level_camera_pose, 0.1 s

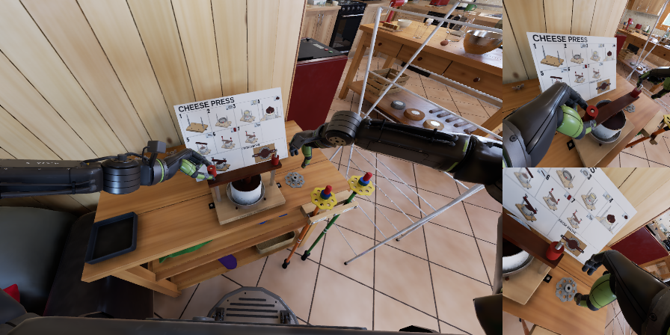R 167 451 435, 2 100 0, -34 1 94, 47, tips 15 16 124, 24 78 125, 7 78 126, -10 40 66, -21 39 60. L -124 417 347, 73 68 4, 8 -2 -100, 10, tips 17 -28 124, 16 -61 126, 7 -45 62, -10 -43 56, -22 -42 50. Base. Head 2 49. Camera 603, 0 75 66, 100 0 0
R542613359502600500466501594047t500500500i500500500m500500500r500500500l500500500 L469604337573568504508498400010t500500500i500500500m500500500r500500500l500500500 B500500500 E500500

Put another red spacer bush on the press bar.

R542613359502600500466500594047 L469605337573568505508498400000t501485495i502515495m500501501r500501500l501500500 E499500
